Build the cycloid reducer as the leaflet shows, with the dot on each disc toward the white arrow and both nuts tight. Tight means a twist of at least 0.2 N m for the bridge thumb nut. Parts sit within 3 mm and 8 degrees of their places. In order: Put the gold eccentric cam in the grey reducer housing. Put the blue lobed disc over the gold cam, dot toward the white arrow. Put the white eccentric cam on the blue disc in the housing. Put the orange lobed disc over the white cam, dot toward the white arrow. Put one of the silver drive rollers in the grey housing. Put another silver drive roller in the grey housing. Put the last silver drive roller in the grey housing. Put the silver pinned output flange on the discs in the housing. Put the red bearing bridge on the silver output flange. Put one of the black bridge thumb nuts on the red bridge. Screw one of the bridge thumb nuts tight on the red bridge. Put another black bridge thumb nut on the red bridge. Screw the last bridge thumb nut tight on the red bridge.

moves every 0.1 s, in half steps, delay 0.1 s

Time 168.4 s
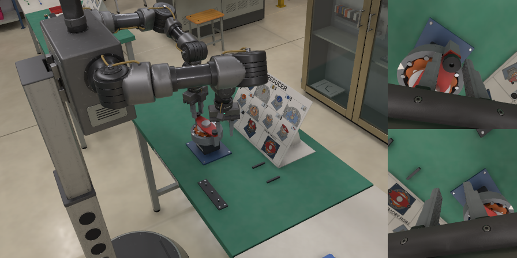C536 R501731556500600500400500496034e520634505 L474741610500600500550500587034e446647656

L500500500500450500466
L500500500500480500500
hold
hold
L499500503500502500500
L499500503500540500500
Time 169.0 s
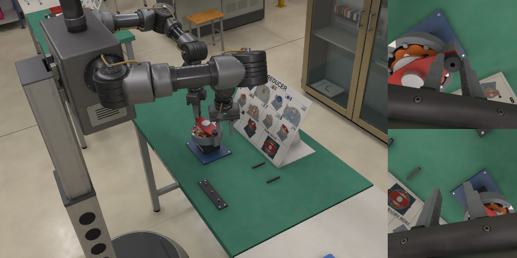C536 R501731556500600500400500496034e520634505 L474741609500600500529500596025e446648657

L498500501500588500500
L499500503500618500500e508474495
L499500503500626500500
L499500503500630500500e511466491
L499500503500630500500
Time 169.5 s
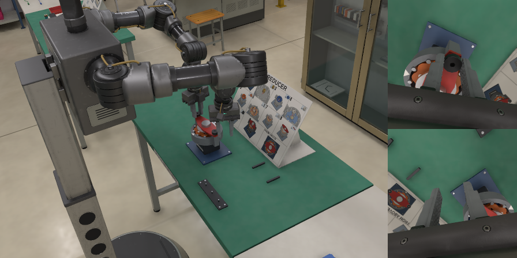C536 R501731556500600500400500496034e520634505 L474741609500600500584500554025e447644656

L501500502500630500500
L501500502502628499500
L501500502502628499500e513468483
L501500502502630499500
L501500502502628499500
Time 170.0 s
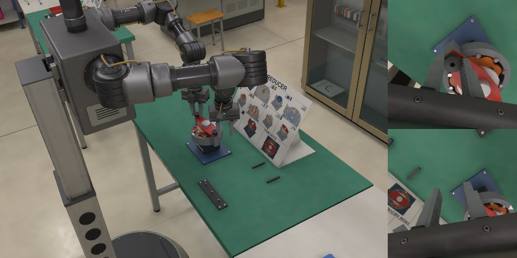C536 R501731556500600500400500496034e520634505 L474741609500600500585500447025e450636653

L501500502502628499500
L501500502500630500500
L501500502500628500500
L503500501500628500500
L503500501499628498500e492524517
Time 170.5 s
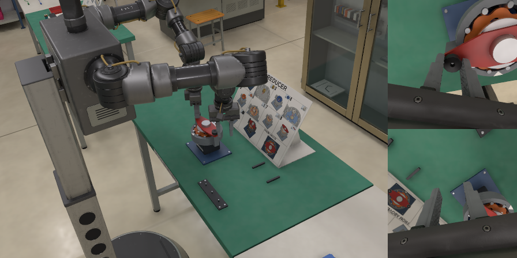C536 R501730556500600500400500495034e520634505 L474741610500600500489500401025e452630649

Re501502502 L503500501499628498500e485536526
L503500501499626498500e494522513
L502500499499626498500e500500500
L502500499500626500500
L502500499500628500500
